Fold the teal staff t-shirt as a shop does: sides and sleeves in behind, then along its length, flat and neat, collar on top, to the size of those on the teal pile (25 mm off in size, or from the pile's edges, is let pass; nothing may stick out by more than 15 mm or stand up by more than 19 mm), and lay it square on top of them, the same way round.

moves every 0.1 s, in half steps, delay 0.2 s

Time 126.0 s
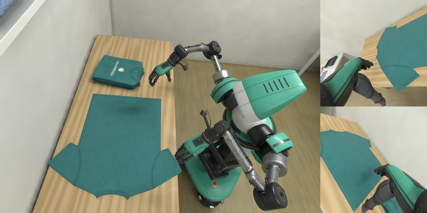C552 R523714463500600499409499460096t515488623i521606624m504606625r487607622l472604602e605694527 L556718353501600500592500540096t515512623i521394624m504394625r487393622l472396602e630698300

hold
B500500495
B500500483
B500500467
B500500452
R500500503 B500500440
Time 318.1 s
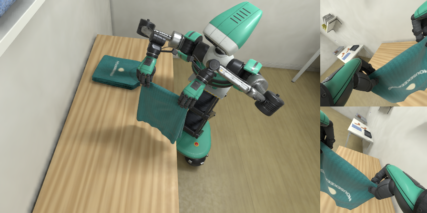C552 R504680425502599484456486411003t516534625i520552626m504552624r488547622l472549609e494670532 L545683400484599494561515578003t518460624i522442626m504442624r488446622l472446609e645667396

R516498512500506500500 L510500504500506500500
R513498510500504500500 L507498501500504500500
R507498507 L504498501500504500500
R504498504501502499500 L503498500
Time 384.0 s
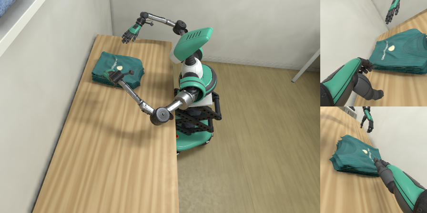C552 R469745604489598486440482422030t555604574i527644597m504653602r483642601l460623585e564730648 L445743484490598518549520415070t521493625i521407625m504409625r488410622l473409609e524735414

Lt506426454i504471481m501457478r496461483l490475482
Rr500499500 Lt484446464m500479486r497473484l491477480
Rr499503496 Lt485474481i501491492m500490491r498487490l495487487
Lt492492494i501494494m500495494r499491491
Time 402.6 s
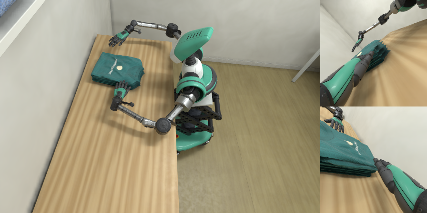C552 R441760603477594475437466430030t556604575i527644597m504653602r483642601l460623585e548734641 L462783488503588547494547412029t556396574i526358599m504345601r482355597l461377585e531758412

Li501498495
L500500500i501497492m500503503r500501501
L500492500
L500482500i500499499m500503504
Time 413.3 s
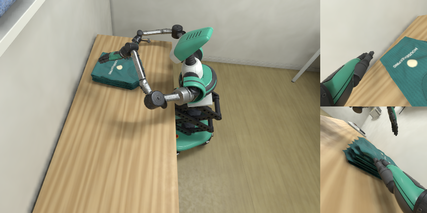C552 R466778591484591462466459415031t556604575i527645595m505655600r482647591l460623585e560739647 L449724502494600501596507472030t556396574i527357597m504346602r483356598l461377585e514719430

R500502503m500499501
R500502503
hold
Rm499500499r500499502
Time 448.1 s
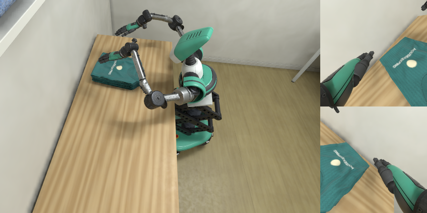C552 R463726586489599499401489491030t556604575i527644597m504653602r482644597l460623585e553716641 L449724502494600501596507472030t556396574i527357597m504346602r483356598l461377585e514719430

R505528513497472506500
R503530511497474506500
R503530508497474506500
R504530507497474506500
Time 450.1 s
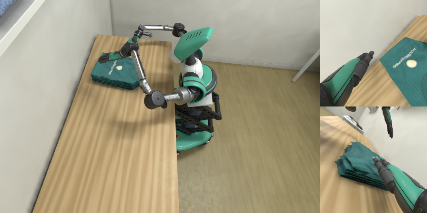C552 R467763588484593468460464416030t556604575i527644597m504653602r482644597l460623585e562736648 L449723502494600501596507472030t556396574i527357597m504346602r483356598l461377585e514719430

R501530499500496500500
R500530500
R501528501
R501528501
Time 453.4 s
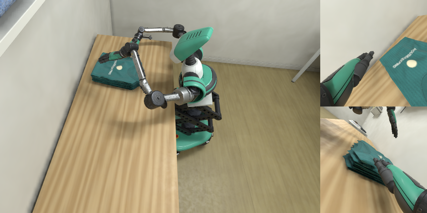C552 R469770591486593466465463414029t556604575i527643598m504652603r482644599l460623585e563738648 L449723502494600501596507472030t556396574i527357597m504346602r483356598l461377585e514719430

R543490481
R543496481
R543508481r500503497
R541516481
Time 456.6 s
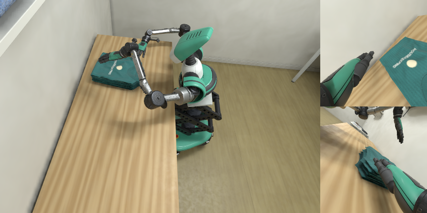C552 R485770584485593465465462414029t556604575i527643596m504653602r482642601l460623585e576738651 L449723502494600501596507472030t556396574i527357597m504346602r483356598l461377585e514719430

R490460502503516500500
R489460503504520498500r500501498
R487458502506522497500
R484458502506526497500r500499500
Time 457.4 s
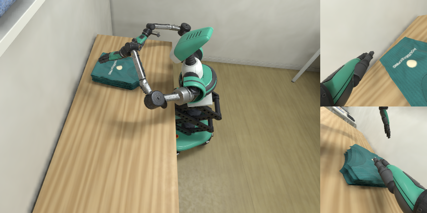C552 R480753586481595476441469425030t555604575i527643596m504654602r482645597l460623585e576736651 L449724502494600501596507472030t556396574i527357597m504346602r483356598l461377585e514719430

R480464500506532494500e477484498
R480462500504532496500
R483464500504530496500
R484464499504526496500
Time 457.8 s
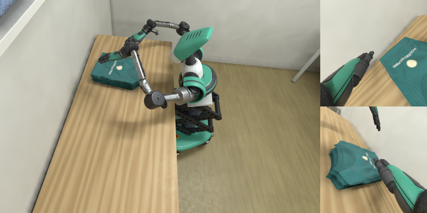C552 R476746586481597484424475440030t555604575i527643596m504654602r482645598l460623585e572733650 L449724502494600501596507472030t556396574i527357597m504346602r483356598l461377585e514719430

R483466498506526494500
R483466498504526496500
R484468496503526494500
R484468496503526494500
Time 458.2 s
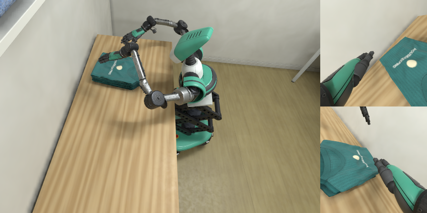C552 R472739586482598491413480456030t555604575i527643596m504654602r482645598l460623585e566729648 L449723502494600501596507472030t556396574i527357597m504346602r483356598l461377585e514719430

R486468495503526494500
R484468493503526494500
R484470493503526494500
R483470495503526494500
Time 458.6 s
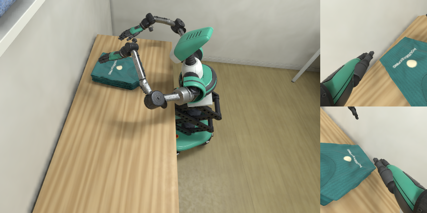C552 R469732585485599495405484473030t555604575i527643596m504654602r482645598l460623585e559725646 L449724502494600501596507472030t556396574i527357597m504346602r483356598l461377585e514719430

R486472495503526494500e470466477
R487474493501524496500
R487476493501522496500
R489480495501518496500
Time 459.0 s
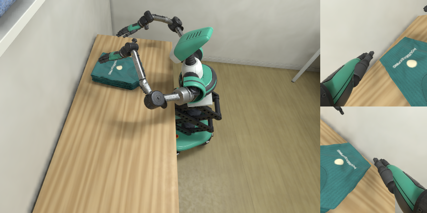C552 R466726584489599499401489491030t555604575i527643596m504654602r482645598l460623585e552719641 L449724502494600501596507472030t556396574i527357597m504346602r483356598l461377585e514719430

R490484496501514496500
R493488496500512497500
R496492499
R499494499500506500500
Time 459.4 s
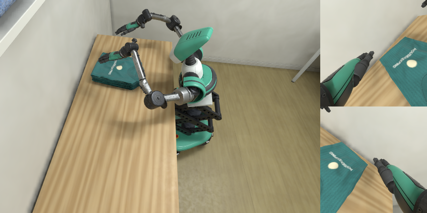C552 R464723583492600500400492504030t555604575i527643596m504654602r482645598l460623585e547715637 L449724502494600501596507472030t556396574i527357597m504346602r483356598l461377585e514719430

hold
R499498499
hold
R500500500
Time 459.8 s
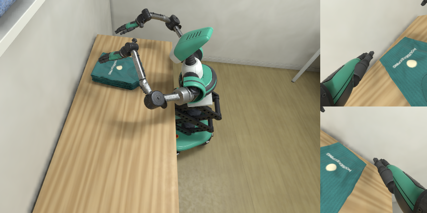C552 R463722583493600500401493507030t555604575i527643596m504654602r482645598l460623585e546713636 L449723502494600501596507472030t556396574i527357597m504346602r483356598l461377585e514719430

hold
hold
hold
hold
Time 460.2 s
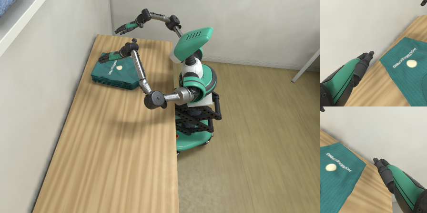C552 R463722583493600500401493507030t555604575i527643596m504654602r482645598l460623585e546713636 L449724502494600501596507472030t556396574i527357597m504346602r483356598l461377585e514719430

hold
hold
hold
hold
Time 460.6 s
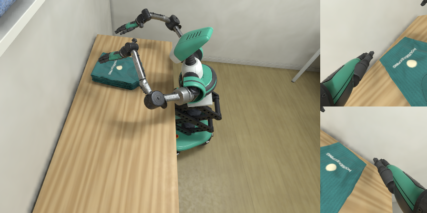C552 R463722583493600500401493507030t555604575i527643596m504654602r482645598l460623585e546713636 L449724502494600501596507472030t556396574i527357597m504346602r483356598l461377585e514719430

done
